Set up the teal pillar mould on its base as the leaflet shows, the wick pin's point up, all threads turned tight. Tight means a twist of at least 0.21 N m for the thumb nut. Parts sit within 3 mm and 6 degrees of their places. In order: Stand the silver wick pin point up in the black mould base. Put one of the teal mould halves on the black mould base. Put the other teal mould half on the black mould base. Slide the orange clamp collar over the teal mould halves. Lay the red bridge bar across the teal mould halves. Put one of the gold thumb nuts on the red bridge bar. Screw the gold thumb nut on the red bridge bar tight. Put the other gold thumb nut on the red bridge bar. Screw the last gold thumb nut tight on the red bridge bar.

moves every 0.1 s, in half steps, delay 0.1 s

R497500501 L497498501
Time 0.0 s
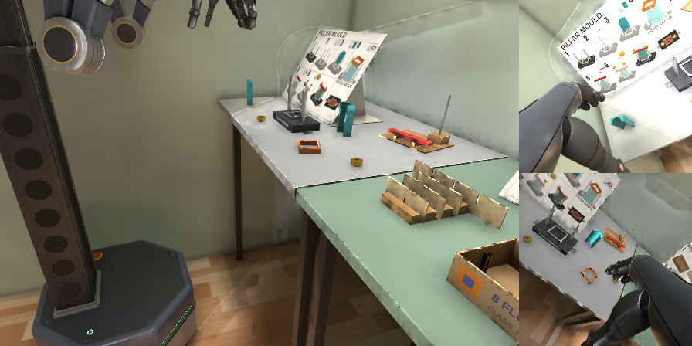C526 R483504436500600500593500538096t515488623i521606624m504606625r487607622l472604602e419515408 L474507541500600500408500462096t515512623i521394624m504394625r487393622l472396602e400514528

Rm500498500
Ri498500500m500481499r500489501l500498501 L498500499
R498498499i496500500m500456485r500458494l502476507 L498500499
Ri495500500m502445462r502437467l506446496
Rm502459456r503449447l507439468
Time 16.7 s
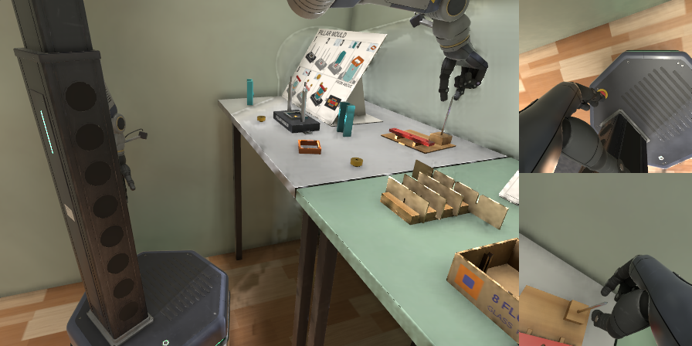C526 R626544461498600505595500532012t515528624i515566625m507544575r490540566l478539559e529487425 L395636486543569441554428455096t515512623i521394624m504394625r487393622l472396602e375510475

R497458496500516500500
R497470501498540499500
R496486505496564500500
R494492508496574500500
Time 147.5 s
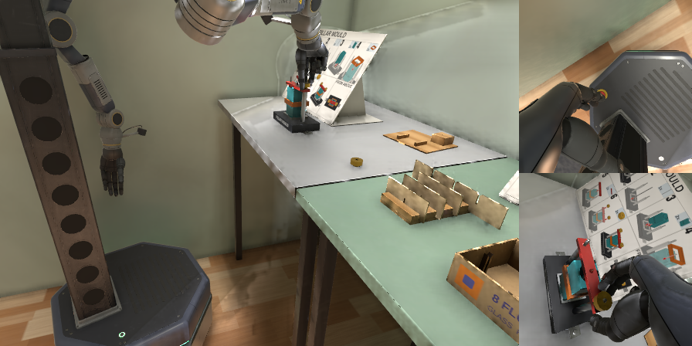C526 R536544488500600499530501595035t515522624i523572625m506572625r490541565l479539559e484496400 L383637501526569432540428443096t515512623i521394624m504394625r487393622l472396602e361511495

R500498500501400503500
R499496502499394502500
R499496502500394500500
R499496502502400501500e555446594
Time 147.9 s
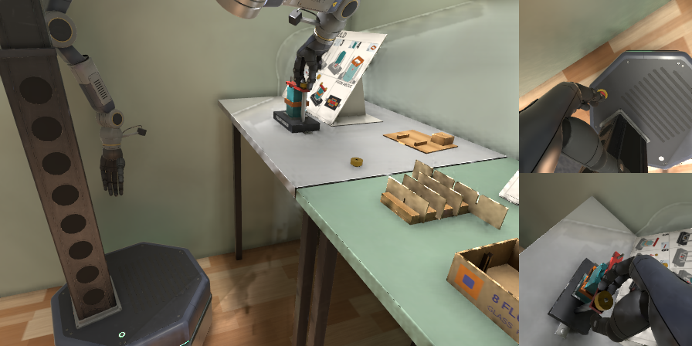C526 R536544487500600499455501589035t515522624i523572625m506572625r490541566l479539559e499486411 L383637501526569432540428443096t515512623i521394624m504394625r487393622l472396602e360511495

R498496504502418501500t500508500i500492500m500492500
R499496502501446498500t500511500i500488500m500489500
R498496499501472498500t500505500i500495500m500495500
R498498499500494500500t501509498i499496499m500497499r500500499l500500499
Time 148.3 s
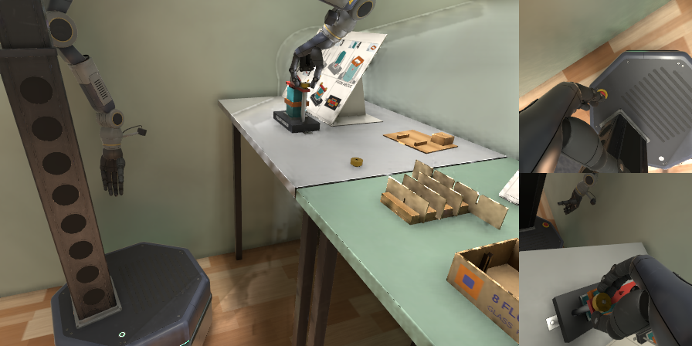C526 R536543488500600501412500548023t515528624i524566626m506566625r490541566l479539559e507477428 L383637501526569432540428443096t515512623i521394624m504394625r487393622l472396602e361511495

R499500497498520499500t502523492i498490496m500492496r500500497l500500498
R498500499498550499500t504535484i498483493m499484492l501500497
R496498498500576500500t505535484i498482493m499484492r500500497e470534418
R496498498500594500500t505535484i497481493m499482492r499500497l501501497
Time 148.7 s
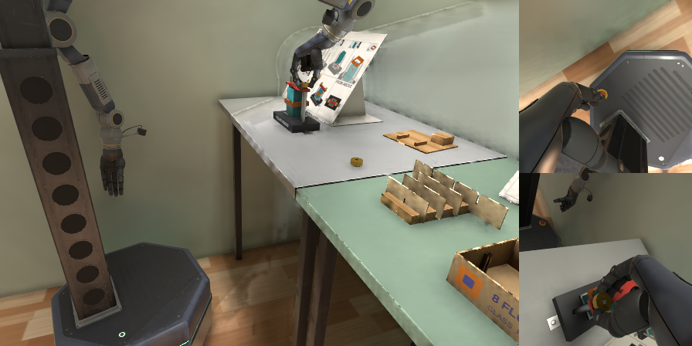C526 R536544488500600500420500560019t514531624i524565625m506565624r491541564l479539557e506480424 L383637501526569432540428443096t515512623i521394624m504394625r487393622l472396602e360511495

R496498498500604500500m500483493
R496500498501606498500r500500497l500500498e433546422
R496500498501604498500t506534484i498480493r500501497l500500498
R496500498501598498500
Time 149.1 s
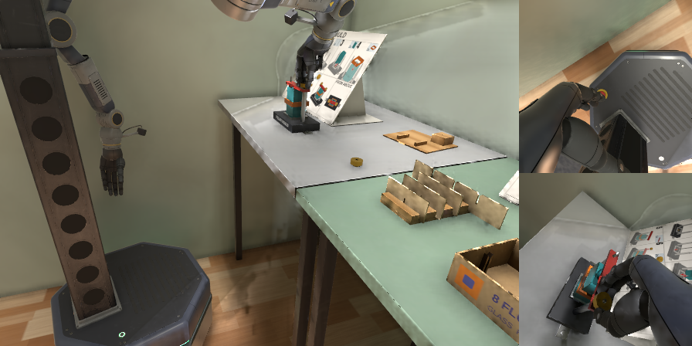C526 R536544488500600499483500598018t514532623i523565625m506565624r490540561l479540555e494489405 L383637501526569432540428443096t515512623i521394624m504394625r487393622l472396602e360511495

R496500500500594500500m499482492r500501497l500501498
R497500501500592500500
R497498501499594497500
R497498501498600499500r499501499l500501499
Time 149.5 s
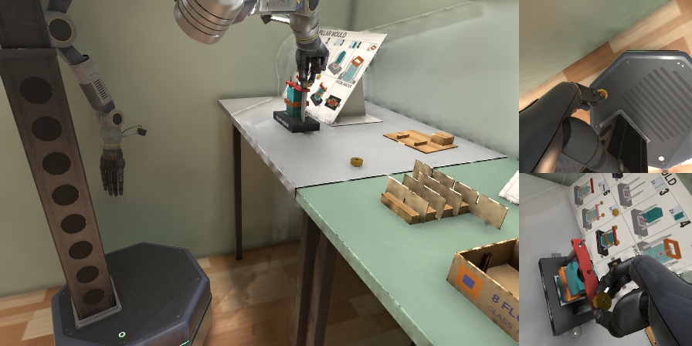C526 R536544488499600500553500585018t514532623i525564625m505564624r490541557l479541552e481499400 L383637501526569432540428443096t515512623i521394624m504394625r487393622l472396602e361511495

R499498502500602500500e468544564
R500498500499594497500
R500498500499578497500
R500498500498548499500t509535483r500501499
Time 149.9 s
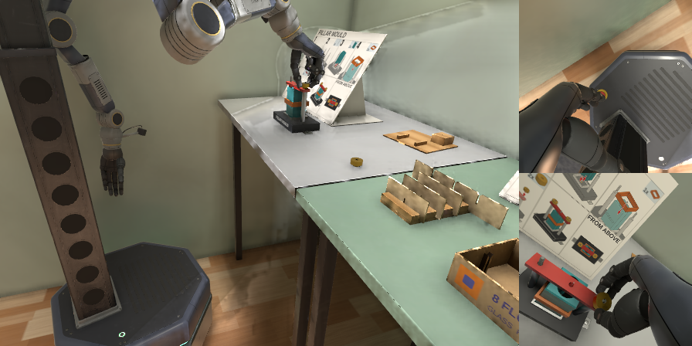C526 R535544488500600501596500528018t513531623i525564625m505564624r490542556l478542551e473508412 L383637501526569432540428443096t515512623i521394624m504394625r487393622l472396602e361511495

R499496497498518499500
hold
hold
R501498498499544502500e527492532
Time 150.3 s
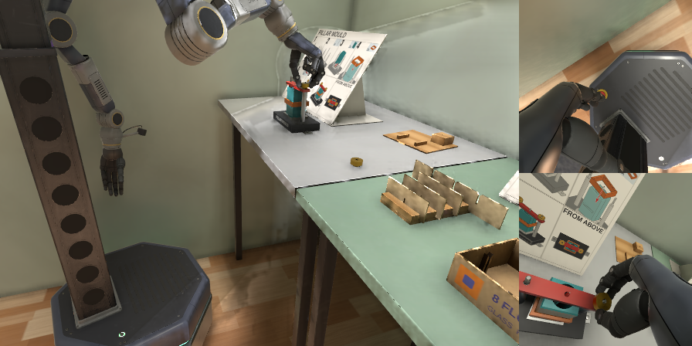C526 R535544488500600501600500507017t512531623i525563625m505564625r490543556l478542551e474509417 L383637501526569432540428443096t515512623i521394624m504394625r487393622l472396602e360511495

R501498498499582502500
R500496500498562499500t511535483
hold
Rt515535484i496484494
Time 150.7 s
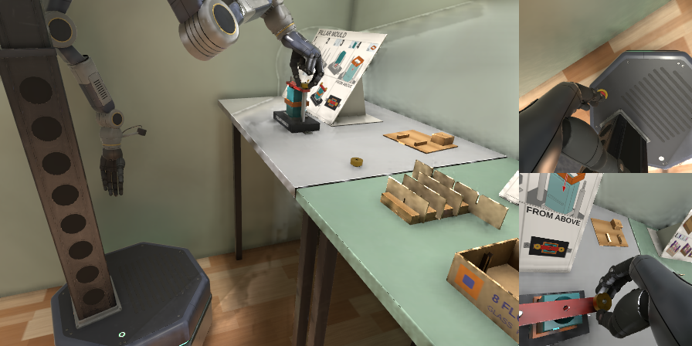C526 R536544489500600500595500469017t509531623i525562625m506565625r490543556l478542551e479508426 L383637501526569432540428443096t515512623i521394624m504394625r487393622l472396602e360511495

hold
R497496496500506500500t516533485i496485494m500484493
R499498497500532500500t515532485
R499498497500554500500t515532486
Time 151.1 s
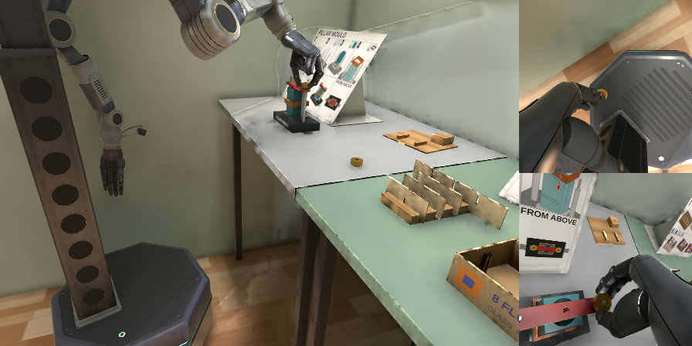C526 R536544489500600500594500466018t511531624i524563625m506565625r490543556l478542551e479507426 L383637501526569432540428443096t515512623i521394624m504394625r487393622l472396602e360511495

R497498496500540500500t509531486i497486494e521486532
Rt506534484i497485494m498481491
R494498493499504502500
Rt507535483
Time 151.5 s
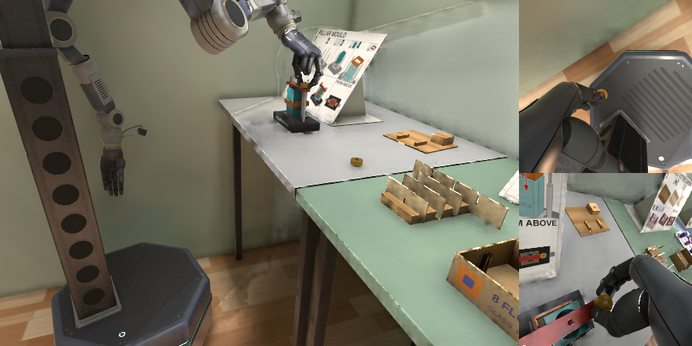C526 R536544489501600501583500444017t518532624i523561624m506565625r490543556l478542551e482505432 L383637501526568432540428443096t515512623i521394624m504394625r487393622l472396602e361511495

R494498493
Rt505527489i499489496m501485494
Rt502509497i500496499m501495498
Rt500499500i500501500m500501500
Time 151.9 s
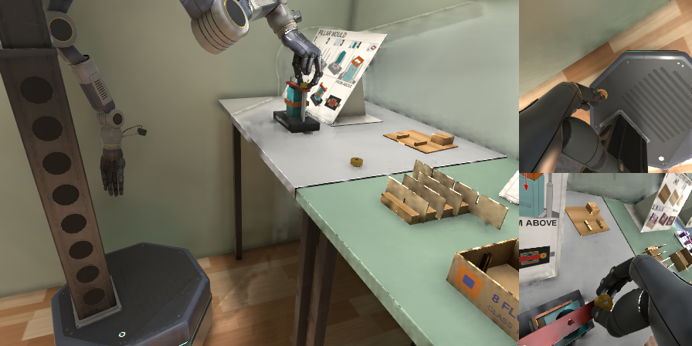C526 R536544489500600500582500443017t518532624i523561624m506566625r490543556l478542551e483505433 L383637501526569432540428443096t515512623i521394624m504394625r487393622l472396602e360511495

Rt500498500i499502500m499502500
Rt500498500i499503500m499503500
Rt500497500i499503500m499504500
Rt498491500i500509500m500506500r500498504l500499501
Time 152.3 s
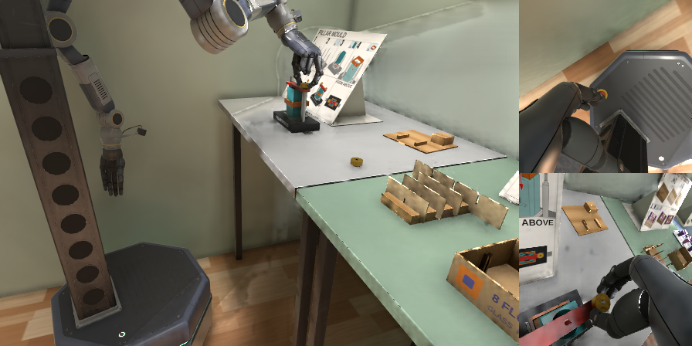C526 R536543488500600500582500443024t518528624i523565625m505568625r490543556l478542551e483505432 L383637501526569432540428443096t515512623i521394624m504394625r487393622l472396602e360511495

Rt497491500i500510500m501504500r500499504l501498505
Rt497494500i501507500r500498507l500499504
Rt498499500i501501500l500499503
Rm501500500r500500503l500500502
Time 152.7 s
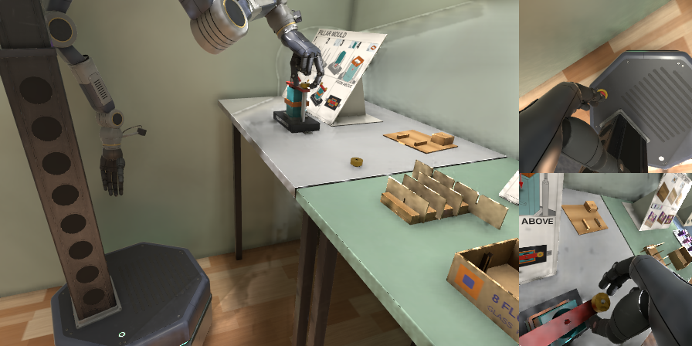C526 R536543488500600500582500443039t515520624i523575625m506573625r490541562l478540555e483505433 L383637501526569432540428443096t515512623i521394624m504394625r487393622l472396602e361511495

Rr500500502
Rr500500502l501500502
Rr500500502
R498494499r500500502l500500502
R498472499500498500500l500500502
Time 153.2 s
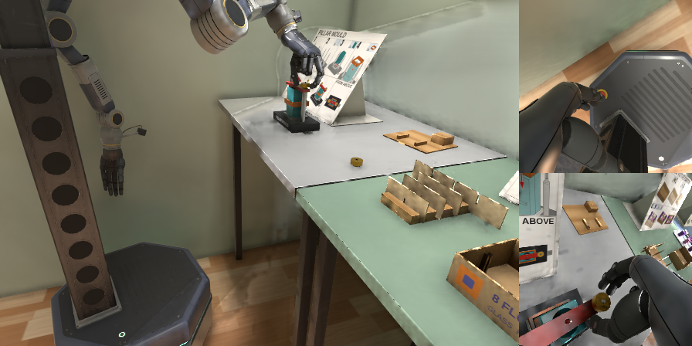C526 R536543488500600500582500443038t515520624i524573625m506573625r490541565l479540558e483505433 L383637501526569432540428443096t515512623i521394624m504394625r487393622l472396602e361511495

R499448497500494500500t500497500i500503500m500503500
R504438482500476500500
R512446464500458500500m500503500
R522486439500446500500e467516419
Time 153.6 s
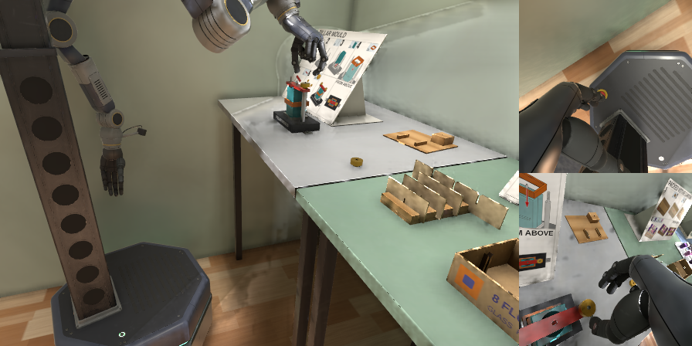C526 R537533486500600500589500454043t515518624i524576625m506576625r490541566l478539559e484504430 L383637501526569432540428443096t515512623i521394624m504394625r487393622l472396602e361511495

R526528420500440500500e435526408
R527546413500438500500e414528416
R528548416500438500500e417518432
R528548416500438500500e433506440
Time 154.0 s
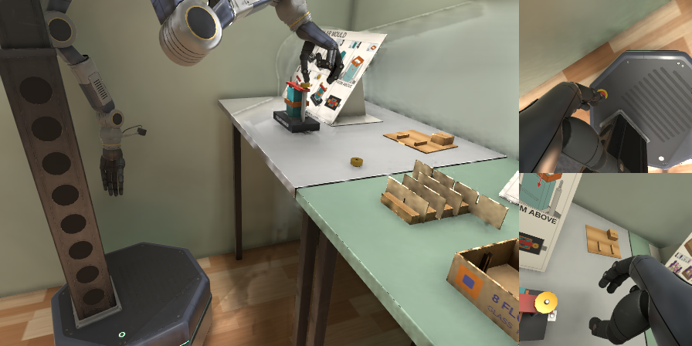C526 R543538469499600500600501498044t515517624i524576625m506576625r490541566l478540559e472509412 L383637501526569432540428443096t515512623i521394624m504394625r487393622l472396602e360511495

R529548414500438500500e454494439
R532548413501440498500e479478435
R530548412501440498500e501464432
R528548412500440500500e521454437
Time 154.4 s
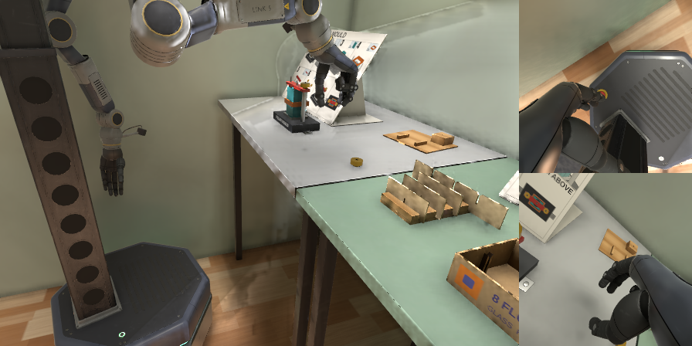C526 R550549451500600500590500543044t515517624i524576625m506576625r490541566l478540559e462507398 L383637501526569432540428443096t515512623i521394624m504394625r487393622l472396602e360511495

R529546414500440500500e536454451
R531544415500440500500e548458472
R530542417500442500500
R525534432500450500500
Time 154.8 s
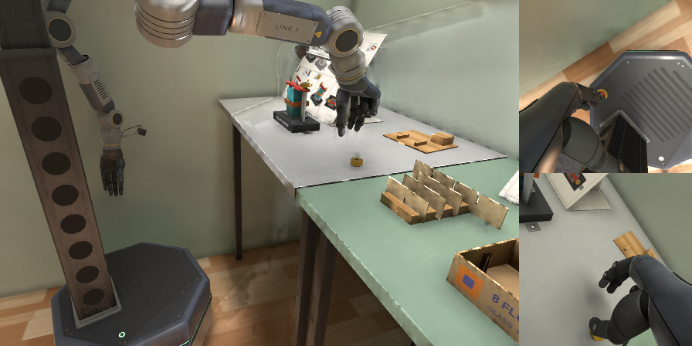C526 R557560431499600499562501579044t515517624i524576625m506576625r490541566l478540559e469498388 L383637501526569432540428443096t515512623i521394624m504394625r487393622l472396602e361511495

R518526453501462498500
R507512475501478498500
hold
R498498499
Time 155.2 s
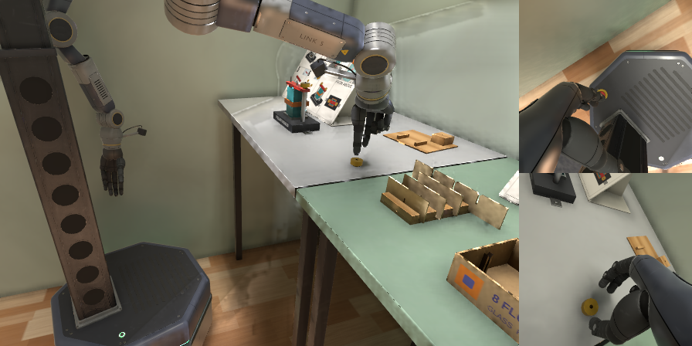C526 R560565422500600500542500591044t515517624i524576625m506576625r490541566l478540559e479493390 L383637501526569432540428443096t515512623i521394624m504394625r487393622l472396602e361511495

hold
hold
R496508500500484500500
R494518499500470500500
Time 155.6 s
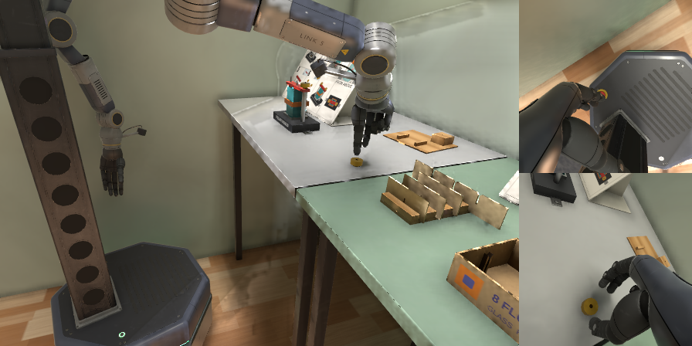C526 R560565422500600500540500592044t515517624i524576625m506576625r490541566l478540559e479493390 L383637501526569432540428443096t515512623i521394624m504394625r487393622l472396602e361511495

R496524500500474500500
R497524501500484500500
R497524501
R497522501498498499500
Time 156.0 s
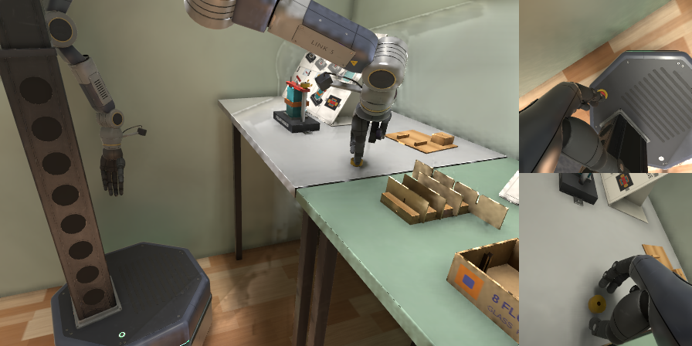C526 R560571422500600500524500597044t515517624i524576625m506576625r490541566l478540559e486491395 L383637501526569432540428443096t515512623i521394624m504394625r487393622l472396602e361511495

R496512500
R497502501
hold
Rt500508500i500492500m500491500
Rt500512500i500489500m500488500
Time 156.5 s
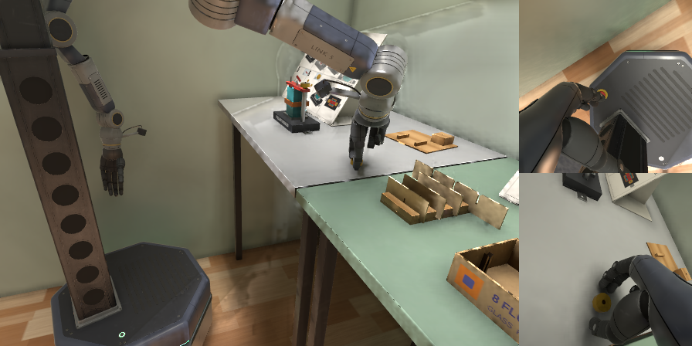C526 R560574422500600500524500597044t515517624i524576625m506576625r490541566l478540559e487491397 L383637501526569432540428443096t515512623i521394624m504394625r487393622l472396602e361511495

Rt500512500i500489500m500488500
Rt500509500i500496500m500494500
Rt500497500i500496500m500499499
Rt500501499i499500500m500497499
